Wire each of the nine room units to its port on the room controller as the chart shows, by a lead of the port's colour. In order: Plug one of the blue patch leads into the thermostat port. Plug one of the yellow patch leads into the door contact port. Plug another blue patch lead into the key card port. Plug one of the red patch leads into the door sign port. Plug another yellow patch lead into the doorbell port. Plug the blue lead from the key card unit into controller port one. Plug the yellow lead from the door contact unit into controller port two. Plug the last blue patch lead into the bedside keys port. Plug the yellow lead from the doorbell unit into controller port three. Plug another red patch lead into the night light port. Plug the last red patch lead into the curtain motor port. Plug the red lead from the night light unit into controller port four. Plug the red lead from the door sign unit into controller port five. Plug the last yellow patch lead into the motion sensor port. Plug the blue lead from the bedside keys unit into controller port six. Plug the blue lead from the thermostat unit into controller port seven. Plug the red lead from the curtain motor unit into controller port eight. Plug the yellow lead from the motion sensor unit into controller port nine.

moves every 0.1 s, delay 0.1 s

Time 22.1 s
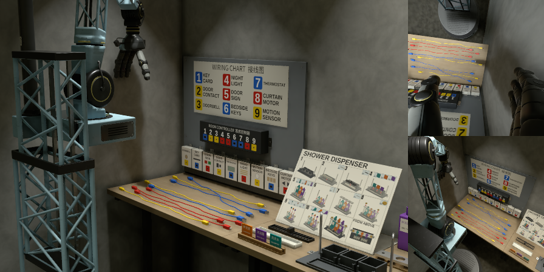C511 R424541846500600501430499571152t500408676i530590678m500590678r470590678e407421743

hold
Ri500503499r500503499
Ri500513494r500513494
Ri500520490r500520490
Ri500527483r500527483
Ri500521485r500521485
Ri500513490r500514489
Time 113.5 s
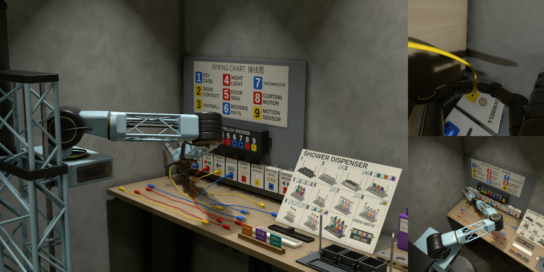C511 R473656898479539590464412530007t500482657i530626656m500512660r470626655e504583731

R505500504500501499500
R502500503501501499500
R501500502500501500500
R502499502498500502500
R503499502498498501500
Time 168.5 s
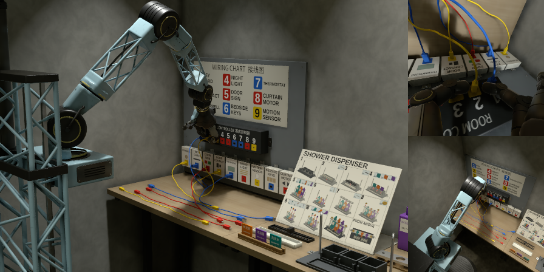C511 R506616860511584553434466567024t500475658i530625656m500522660r470618663e461486740

hold
Rr500507493
hold
hold
R496494493r500505495
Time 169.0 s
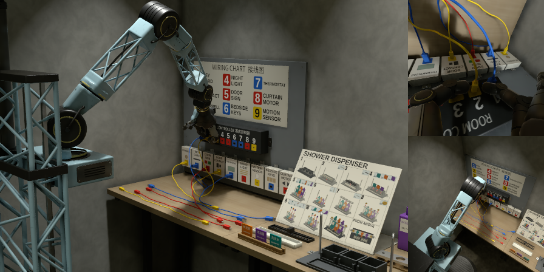C511 R506616860511584553434466568024t500475658i530625656m500522660r470621660e461486740

R493488485r500505496
R494485470500503500500
R500488457499506500500
R511494446499508500500r500501499
R519499439498510500500
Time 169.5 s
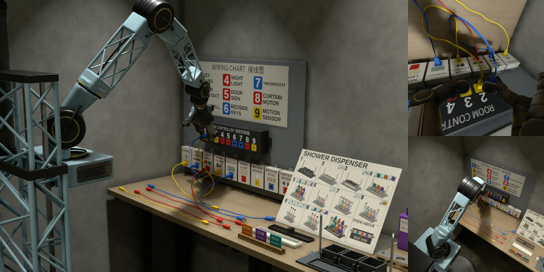C511 R505611845515584552438467571024t500475658i530625656m500522660r470625657e454477728

R524503436498512499500
R523503437498513499500
R522507437497515499500
R522511437496517499500
R520516441496519499500
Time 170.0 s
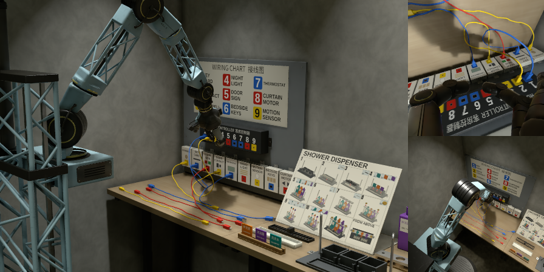C511 R518613811527586544457470585024t500475658i530625656m500522660r470625657e446470718

R518519444496520499500
R515520453496519499500
R511518463496517499500
R509517469496516499500
R508518472496516500500
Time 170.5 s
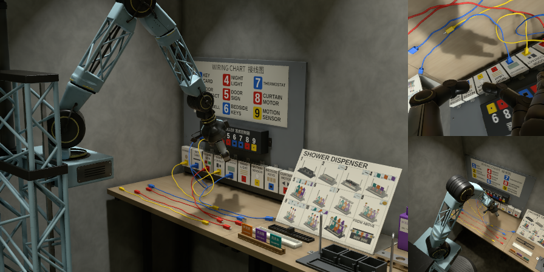C511 R526623785540587528487475596024t500475658i530625656m500522660r470625657e442469729

R507519474496515500500
R507519475496515500500
R507521474496516500500
R507524473496518500500
R508527471495520500500
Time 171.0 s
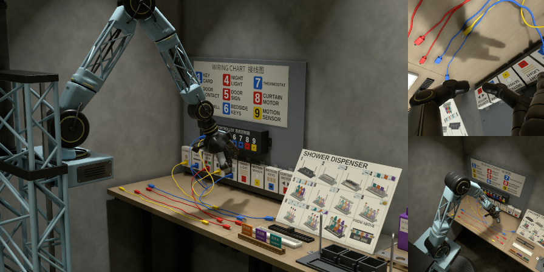C511 R530634770544589512515480597024t500475658i530625656m500522660r470625657e442474747

R509529469495521501500
R509530467495523501500
R509532465495524501500
R508532468495522501500
R508531471496520502500
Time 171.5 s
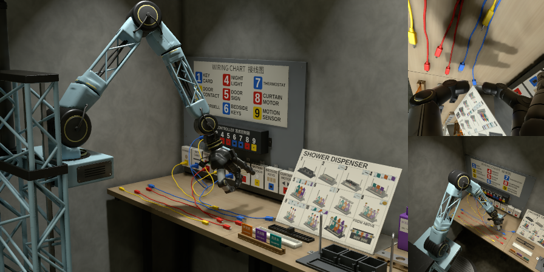C511 R534650751542590488553487584024t500475658i530625656m500522660r470625657e447490769

R506529476497517501500
R503525486498510501500
R501519495
R500510499499501500500
R500503500
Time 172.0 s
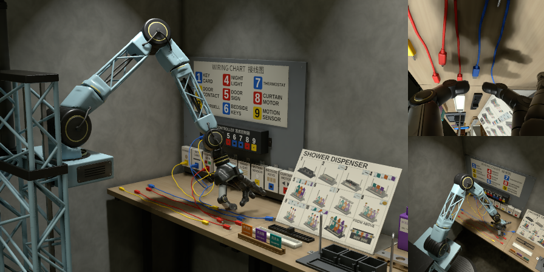C511 R536663742536591477569491571024t500475658i530625656m500522660r470625657e454502777

hold
hold
R500508502
R500515504
R500518504
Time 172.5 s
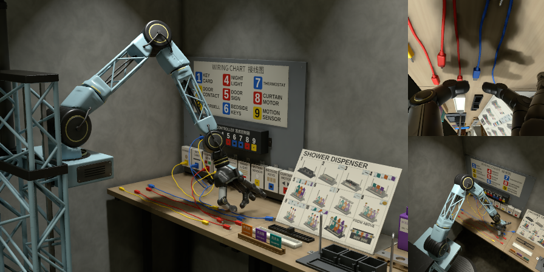C511 R536665743536590476570491571024t500475658i530625656m500522660r470625657e455505779

R500516502
R500513500
R500511500
R500506500
hold
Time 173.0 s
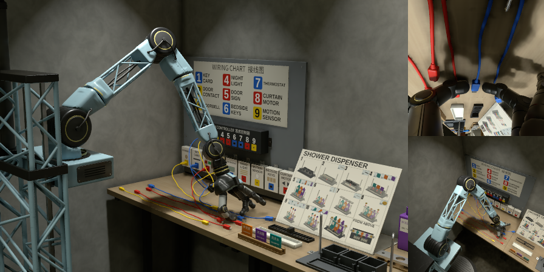C511 R536672744536590476570491571023t500475658i530625656m500522660r470625657e458510780

hold
hold
R500501500t500503500m500497500
R500502500t500505500m500495500
hold
Rm500495500
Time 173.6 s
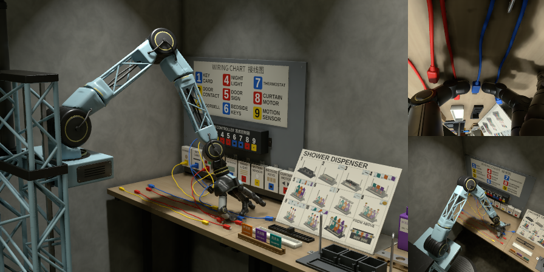C511 R536672744536590476570491571017t500478657i530625656m500519660r470625657e458510780

Rt500503501m500495500
Rt500499500i500499501m500498499r500499500
R500500500t500503499i500496503m500494497r500497503
R500493500t500509496i500494505m500485492r500493506
R500485501t500515492i500493506m500476485r500493506
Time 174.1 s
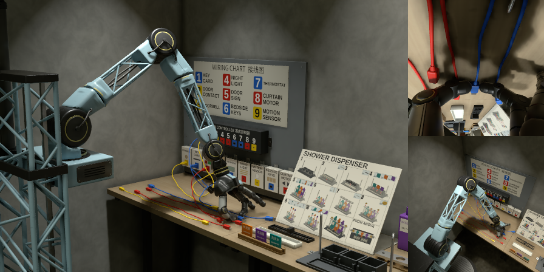C511 R536672744536590476570491571013t500479657i530622659m500516660r470623658e458509780

R501478503501497501500t500513493i500492506m500479487r500492506
R502476505502494502500t500509495i500492506m500485491r500492506
R504481507503490504500t500508496i500492505m500487493r500492506
R506488511503485505500t500510495i500492505m500484491r500492505
R508494513503482506500t500512494i500492505m500481489r500492505
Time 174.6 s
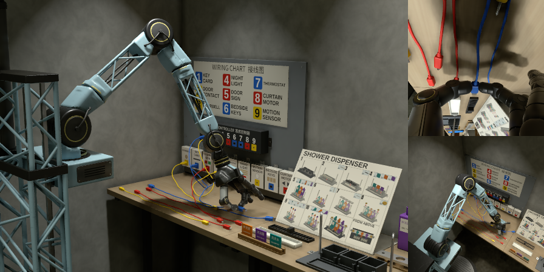C511 R537662747535592483561491579011t500481657i530610667m500515659r470611668e457498768

R507496514504481508500t500514492i500492505m500477486r500493504
R507497515504480508500t500516491i500492504m500475484r500493504
R509496516504479508500i500492504m500474483r500494503e520494454
R508497516503479507500i500493504r500495502e518498460
R509497517502478506500r500496502
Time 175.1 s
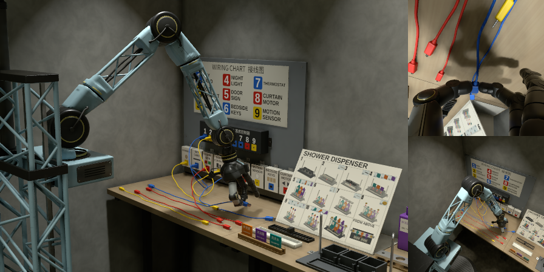C511 R541660755526597498530494595010t500481657i530598674m500515659r470600674e466493747

R509497517501477504500r500496501
R508498517500477503500
R508498517500478500500
R508498517500478498500
R507498516501478496500
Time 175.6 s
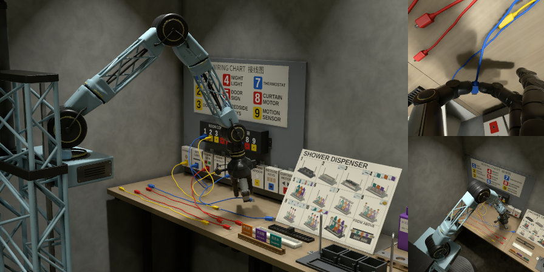C511 R546659764520598507489495599010t500481657i530595676m500515659r470595676e472495736

R508498516502478495500
R508498515502479493500
R508498515503480493500
R507498515504481493500
R508497513504482494500
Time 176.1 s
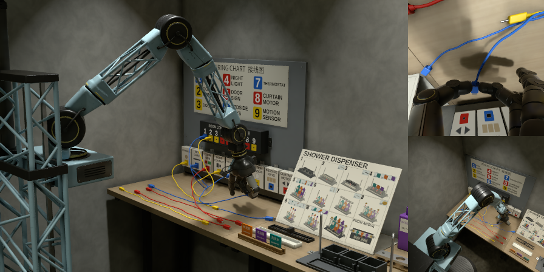C511 R550658773526595518451497587010t500481657i530595676m500515659r470595676e476497726

R507498513504484494500
R507498513504486495500
R508499511503491497500
R510499509502495498500
R506501507t500515491i500499500m500475484r500499501
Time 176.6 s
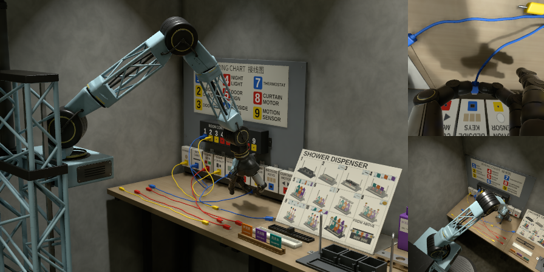C511 R555656780528591529431498573010t500481657i530595676m500515659r470595676e481501716

Rt500512493i500496501m500480488r500497502
R500500500501500500500t500509496i500494502m500485492r500494503
Rt500507497i500497501m500488494r500497501
Ri500501500r500500499
Ri500507497r500507497
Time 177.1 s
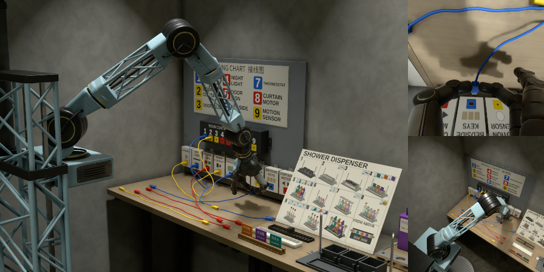C511 R555657781528591531431497572011t500481657i530590678m500515660r470590678e481502715

Rt500507496i500517491r500517492
Ri500517491r500517491
Ri500516490r500516490
Ri500516489r500516489
Ri500513491r500513490
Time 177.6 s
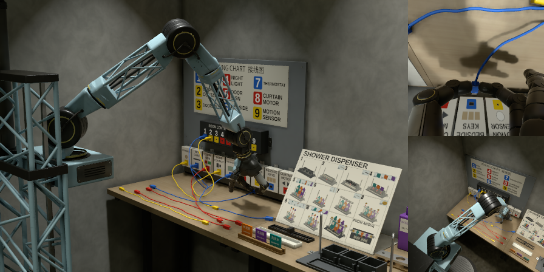C511 R555657781528591531431497572011t500480657i530614665m500515660r470614665e481502715

Ri500509494r500510492
Ri500507495r500507495
Ri500504496r500504497
hold
hold
